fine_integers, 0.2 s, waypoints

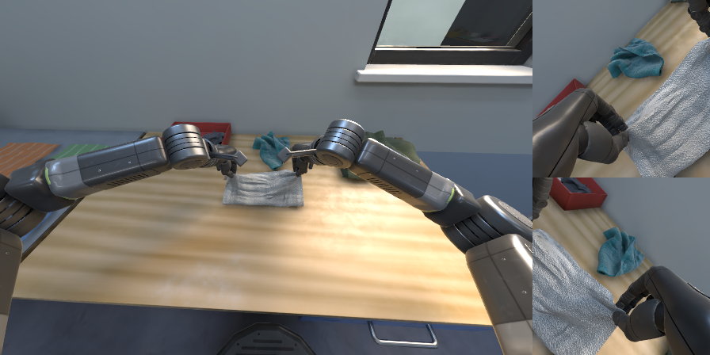R 559 -86 890, 9 2 -100, 96 25 9, 0, tips 14 43 122, 16 59 126, 4 58 126, -12 50 122, -27 52 109. L 556 119 882, 9 -3 -100, -97 23 -9, 0, tips 15 -46 121, 17 -58 126, 3 -55 125, -12 -49 122, -28 -52 109. Base. Head 1 36. Camera 161 2 1270, 70 2 -71, 2 -100 0
55924,-8642,89041,18899,24358,1146,15,1434,4342,12203,1587,5931,12624,356,5784,12601,-1232,5018,12180,-2740,5161,10874,55633,11912,88230,-19084,24249,-1171,0,1497,-4584,12091,1736,-5838,12621,274,-5473,12476,-1246,-4947,12200,-2751,-5163,10879,0,0,0,191,6292

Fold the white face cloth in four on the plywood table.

57011,-8720,88119,18912,24382,945,0,1958,6979,10788,1998,3537,11627,471,4701,12079,-1233,5058,12181,-2732,5157,10875,56620,11860,87506,-19102,24278,-976,0,1914,-6983,10776,1958,-3699,11734,437,-4594,12043,-1247,-4942,12201,-2749,-5159,10880,9,9,1,194,6291
